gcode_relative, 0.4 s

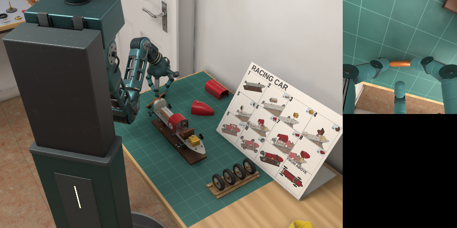R 472 -67 59, 2 3 -100, -59 81 1, 39, tips 0 -28 153, 24 14 153, -24 14 153. Base. Camera -812 -462 997, 76 20 -62, 25 -97 -2

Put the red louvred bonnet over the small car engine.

G91 G1 X28.7 Y-35.0 Z35.5 A19.8 B-7.6 C-23.7 S82.0
M100 (thumb) 0.0 -22.9 0.1
M100 (index) 19.4 11.1 0.1
M100 (middle) -18.9 10.8 0.1
